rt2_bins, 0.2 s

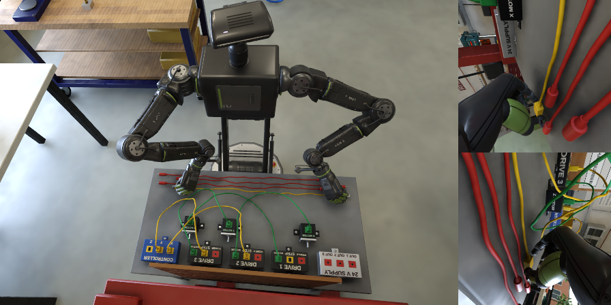R 350 -257 16, 9 -76 -64, 98 17 -6, 16, tips 15 25 124, 15 69 126, 7 44 74, -10 40 66, -21 39 60. L 350 431 13, -2 77 -64, -100 2 6, 16, tips 15 -25 124, 15 -68 126, 6 -43 74, -10 -40 66, -21 -39 60. Base. Camera 756 77 1137, -46 -10 -88, -8 99 -8

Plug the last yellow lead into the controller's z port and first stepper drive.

0 131 128 127 128 128 128 214 128 128 128 128 128 128 128 128 128 128 128 128 128 128 128 128 128 128 128 128 128 211 128 128 128 128 128 128 128 128 128 128 128 128 128 128 128 128 128 128
